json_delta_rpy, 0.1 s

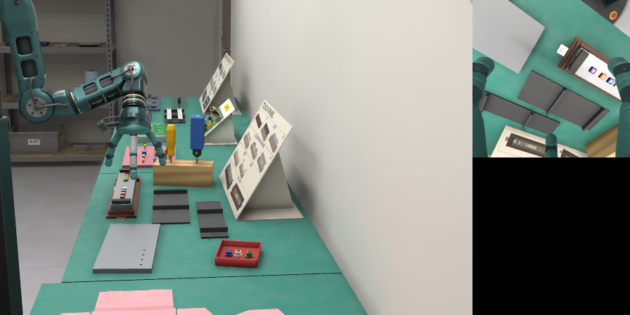R 354 83 159, 0 0 -100, -41 91 0, 148, tips 0 -85 153, 73 42 153, -73 42 153. Base. Camera 1130 -1434 638, -30 92 -26, 95 31 1

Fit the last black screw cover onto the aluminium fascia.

{"done": true}
